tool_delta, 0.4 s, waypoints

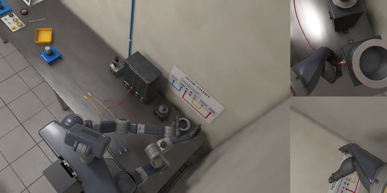R 335 1068 432, 35 -17 92, 93 0 -36, 96, tips 15 -12 123, 21 106 124, 4 106 125, -13 107 122, -28 104 102. L 377 1576 526, 70 71 -10, 58 -64 -50, 1, tips 16 -35 105, 19 -58 108, 7 -46 62, -10 -44 55, -22 -42 51. Base. Camera 1607, 9 88 47, 99 -10 0

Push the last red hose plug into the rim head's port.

R499501501500500500500 L503500501499501500499t503489494i502512493m500500500r499500500l500500500
